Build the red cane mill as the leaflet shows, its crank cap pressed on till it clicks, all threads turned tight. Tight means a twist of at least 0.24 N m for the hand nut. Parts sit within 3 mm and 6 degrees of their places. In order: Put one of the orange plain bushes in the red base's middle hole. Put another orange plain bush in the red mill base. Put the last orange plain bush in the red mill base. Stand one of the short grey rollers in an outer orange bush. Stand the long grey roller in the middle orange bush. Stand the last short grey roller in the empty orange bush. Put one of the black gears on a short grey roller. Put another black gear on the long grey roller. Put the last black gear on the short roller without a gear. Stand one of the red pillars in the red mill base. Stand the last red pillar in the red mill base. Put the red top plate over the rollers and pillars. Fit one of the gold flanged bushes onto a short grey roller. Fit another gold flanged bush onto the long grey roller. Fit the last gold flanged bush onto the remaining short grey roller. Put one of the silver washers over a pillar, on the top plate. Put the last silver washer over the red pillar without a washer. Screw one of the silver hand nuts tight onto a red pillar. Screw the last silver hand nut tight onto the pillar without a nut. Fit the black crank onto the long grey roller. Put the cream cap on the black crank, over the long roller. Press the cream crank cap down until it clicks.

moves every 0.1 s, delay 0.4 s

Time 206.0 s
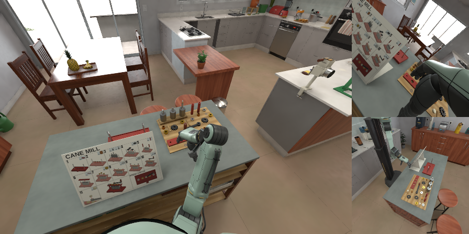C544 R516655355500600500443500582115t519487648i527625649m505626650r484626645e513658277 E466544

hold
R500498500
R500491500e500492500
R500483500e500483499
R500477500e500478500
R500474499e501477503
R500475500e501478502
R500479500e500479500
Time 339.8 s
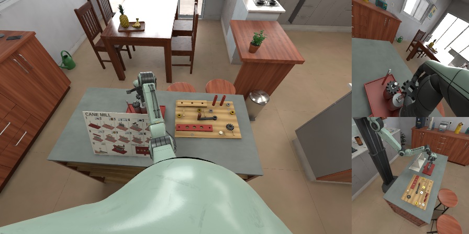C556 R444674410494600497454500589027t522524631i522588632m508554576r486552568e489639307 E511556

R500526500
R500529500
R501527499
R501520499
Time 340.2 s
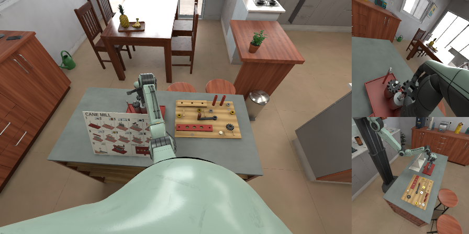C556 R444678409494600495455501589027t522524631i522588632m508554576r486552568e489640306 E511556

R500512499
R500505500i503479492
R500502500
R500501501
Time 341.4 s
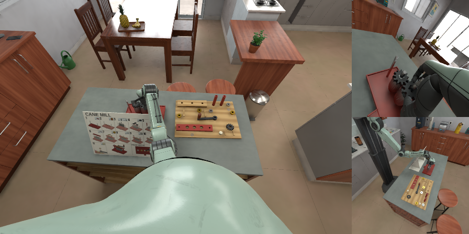C556 R444694409493600495454501589027t522525631i522588632m508554576r486552568e489642304 E511556

R500502500
R500505499
R500507499
R500505500
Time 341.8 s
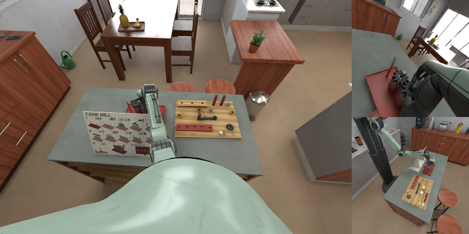C556 R444694410493600495456501590027t522525631i522588632m508554576r486552568e489641305 E511556

R500503500
hold
hold
Rt501512496i502489496
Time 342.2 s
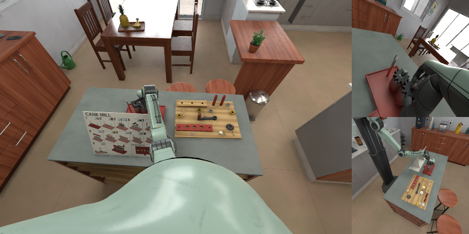C556 R444696409493600495455501589027t522525631i522588632m508554576r486552568e489641305 E511556

Rt500499500i500499500
Rt500499501i500500501
Rt499500502i500501503
Rt498500502i499501503
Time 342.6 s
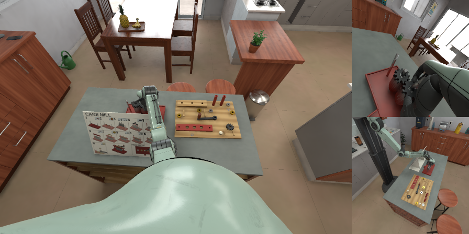C556 R444696410493600496455501589027t522524631i522588632m508554576r486552568e489642305 E511556

Rt498500503i499501504
Rt498500503
Rt498500503
Rt498499502
hold
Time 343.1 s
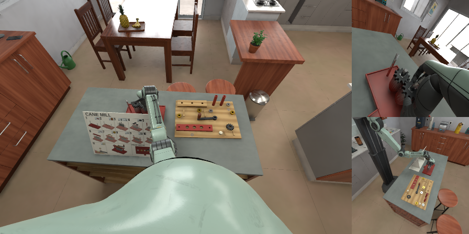C556 R444696409493600495455501589030t521523633i521590635m508554576r486552568e489642305 E511556

Rt500499500
Rt502500500
Rt503500499
R500497500t502500501i500500502
R500492500
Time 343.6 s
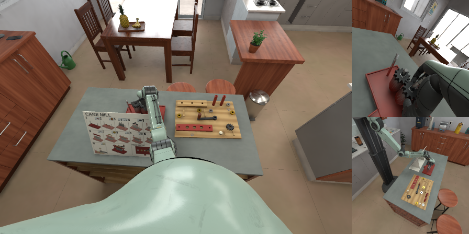C556 R444696409493600495455501589032t519521637i521590638m508554576r486552568e489642304 E511556

R502482500i500500501
R505472499i500500499
R514468497500501500500t500499500i500501499m500499502r500499502
R528470494500503500500t499498499i499503499m500499507r500498506
R541478492500504500500t499497499m500498509r500499506
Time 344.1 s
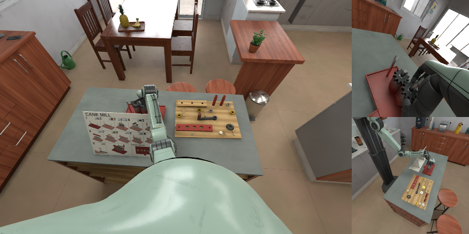C556 R444692409493600495455501589032t521521638i521591639m508554576r486552568e489642304 E511556

R549487491499505500500i500502500m500499508r500499507
R551494490499505500500i500501500m500500506r500499506
R552499490500505499500i500501500m500501504
R552503490500506499500
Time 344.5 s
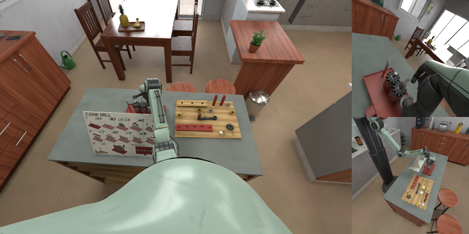C556 R456680407493600497459500591034t520519637i520593638m508552582r486550573e494644302 E511556

R552505490499506500500r500500501
R552506490499505500500m500500501
R552507490500505499500
R551509489500505499500
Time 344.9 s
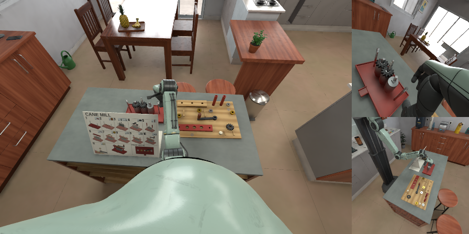C556 R478678403493600498467500594036t520518637i520594638m508552589r486549579e503648296 E511556

R550509490499505499500
R550510490499505499500
R550510491500505500500
R550512490500506500500
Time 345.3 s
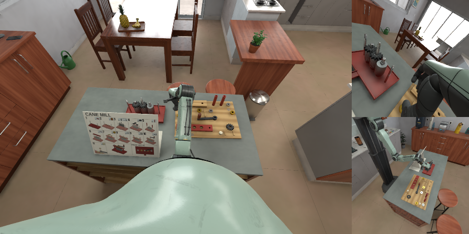C556 R502681399492600498474500597036t520518637i520594638m508552590r486549579e510651291 E511556

R550513490500506499500
R550513490500505499500
R550512490500505499500
R550513491500505499500
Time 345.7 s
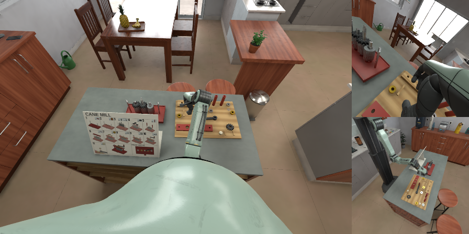C556 R524686395492600499483500598036t520518637i520594638m508552590r486549579e517652287 E511556

R550514491500505499500
R549515490500506499500
R549515490500506499500
R549515491500505499500
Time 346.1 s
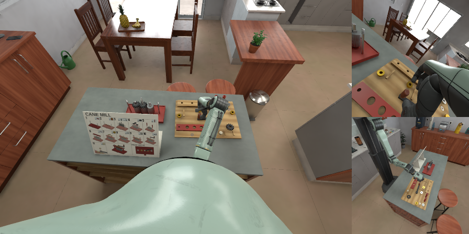C556 R547692391492600499490500600036t520518637i520594638m508552590r486549579e524652285 E511556

R548516491500505500500
R548517491500505500500
R548518490500506499500
R545518491501505499500
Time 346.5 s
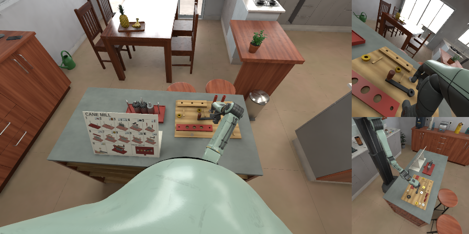C556 R569699388493600500498500600036t520518637i520594638m508552590r486549579e532650286 E511556

R539517492
R527515494500501499500
R514513497
R504509500
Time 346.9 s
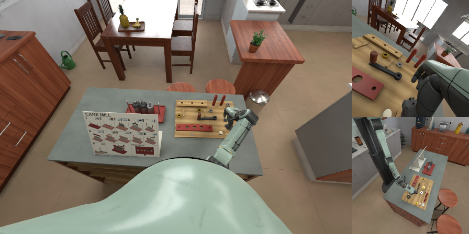C556 R588706384492600500506500600036t520518637i520594638m508552590r486549579e539647287 E511556

R500504501
R499501500500500499500
hold
hold
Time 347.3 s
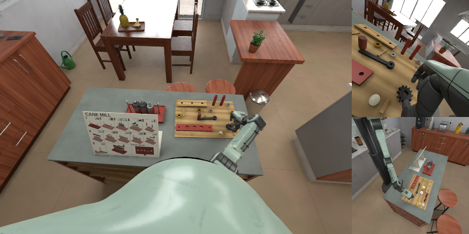C556 R598713382492600501507500600036t520518637i520594638m508552590r486549579e547642289 E511556

hold
R500504500
R499509500
R500512499
R500513499
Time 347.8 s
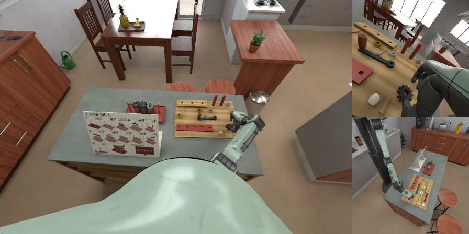C556 R598713382493600501507500600036t520518637i520594638m508552590r486549579e547643289 E511556

R500511500
R500508500
R500504500
hold
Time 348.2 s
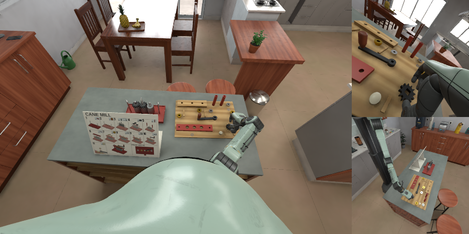C556 R598718382493600501507500600036t520518637i520594638m508552590r486549579e548642290 E511556

hold
R500504500t501503494i501497494
R500506500t502507492i502494492
R499506500t502509494i502491494
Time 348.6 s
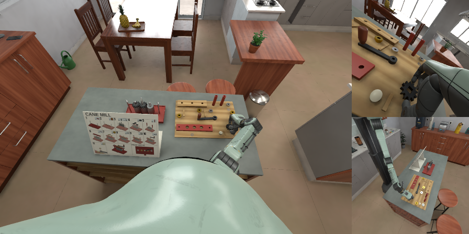C556 R598720382493600501507500600036t520518637i520594638m508552590r486549579e549641291 E511556

R500503500t500506499i501495499
Rt499506501i500494499m500500498r500500499
Rt500515499i502485496m500499496r500500496
Rt502523495i504478492
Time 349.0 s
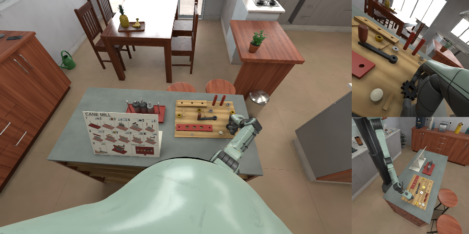C556 R598722382493600500507500600029t522523630i522589631m508552590r486549579e549641291 E511556

Rt502523494m500500496r500500496
Rt502523492i504478490m500500496r500500497
Rm500500496r500500497
R499501500m500500496r500501497
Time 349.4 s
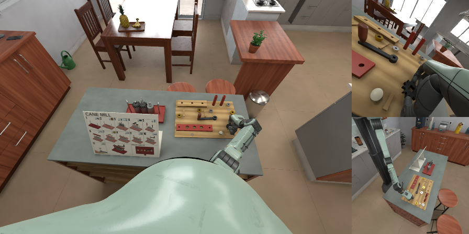C556 R598722382493600501507500600026t521525632i522588632m508552587r486549577e549641291 E511556

R498497500
R496492501m500500496r500501497
R487485503
R475481505500499500500m500501497r500501497
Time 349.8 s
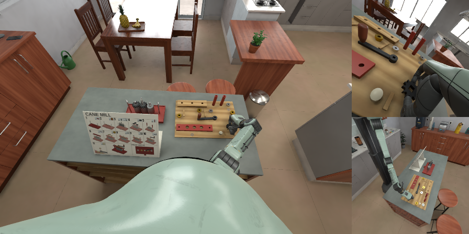C556 R598722382493600500507500600026t522525631i522588632m508552582r486549573e549641291 E511556

R463479507500498500500
R457478509500497500500
R454479510500497500500
R454480510500497500500
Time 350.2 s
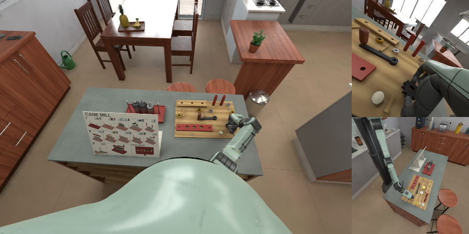C556 R595718383493600501507500600026t522525632i522588632m508552578r486550570e545643289 E511556

R454480510500497501500
R453480510500497501500
R452482510500497501500
R452482511500496501500
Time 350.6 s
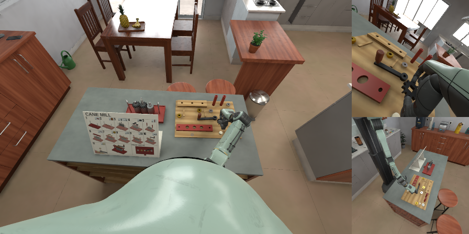C556 R575708386494600501503500600027t522525632i522588632m508553576r486551568e532651285 E511556

R452482510
R453482510500497501500
R453483510500496500500
R452483510500497500500
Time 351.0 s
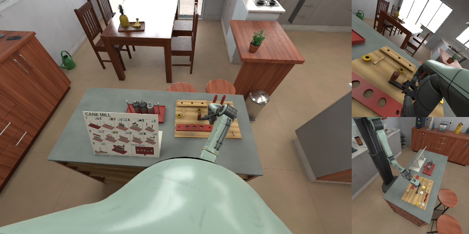C556 R553700391494600500498499600027t522525632i522588632m508553576r486551568e524653284 E511556

R451484510500497501500
R452485510500497501500
R452484510500497501500
R452485510500497500500
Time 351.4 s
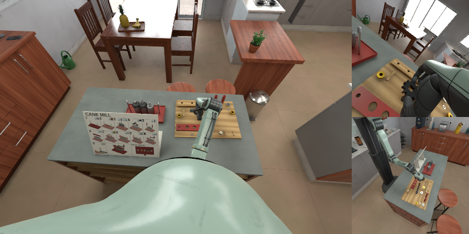C556 R532692395494600500493500600027t522525632i522588632m508553576r486551568e517654285 E511556

R451486511500496500500
R450486510500496501500
R451487510500497501500
R451488510500497500500
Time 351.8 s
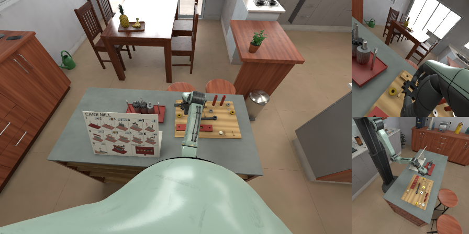C556 R510685399494600499489500599027t522525632i522588632m508553576r486551568e511653288 E511556

R451491510500497500500
R450492511500497501500
R451496510500497501500
R454501509
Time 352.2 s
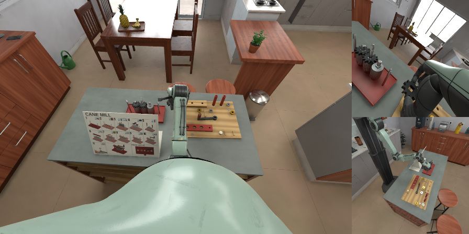C556 R491680403494600499484500599027t522525632i522588632m508553576r486551568e505651292 E511556

R463508508501499500500
R474514505501499500500
R488515502
R497512500
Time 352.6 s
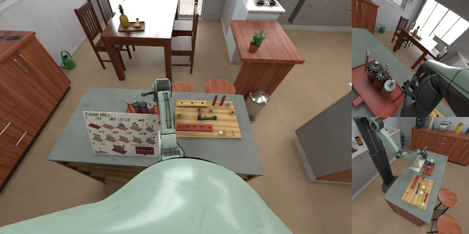C556 R466677407494600498480501598027t522525632i522588632m508553576r486551568e495646300 E511556

R501507500
R501503500
hold
hold
